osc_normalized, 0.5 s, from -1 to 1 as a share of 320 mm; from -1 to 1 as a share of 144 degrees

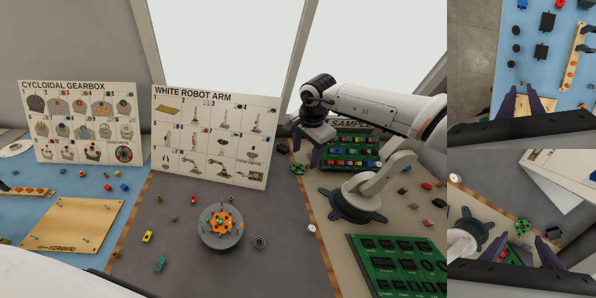R 622 -119 71, 17 -20 -97, 77 64 0, 74. L 116 621 69, 0 0 -100, 84 54 0, 28. Base. Head 18 44. Camera 148 25 494, 69 22 -69, 31 -95 0

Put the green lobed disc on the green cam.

[0.002, 0.002, -0.139, 0.000, 0.000, 0.000, -0.16, 0.000, 0.000, 0.000, 0.000, 0.000, 0.000, 0.56, 0.000, 0.000, 0.000, 0.000, 0.000]
